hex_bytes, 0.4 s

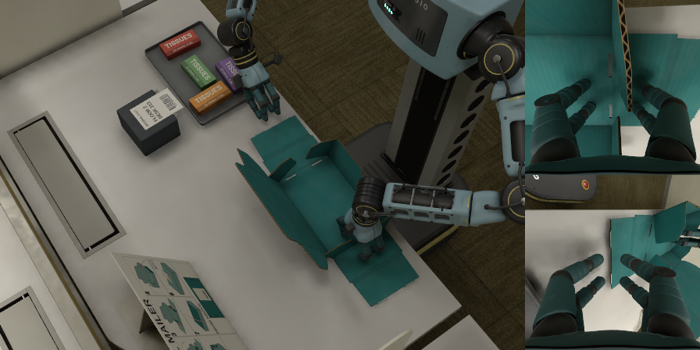R -11 1523 1034, 36 74 -57, 39 -68 -62, 21, tips 19 -19 131, 19 18 131, -19 19 131, -19 -19 131. L 202 1549 682, 0 100 -1, 53 0 -85, 55, tips 18 35 131, 19 -37 131, -19 -32 131, -19 35 131. Base. Camera 2316, -1 87 49, 100 2 0

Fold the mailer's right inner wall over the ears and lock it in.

7F97EC81C8067FC81ACDC800800800800800800800800800800800800800800800800800800A3A8007F18048008257FB8008008008007E9803800800800
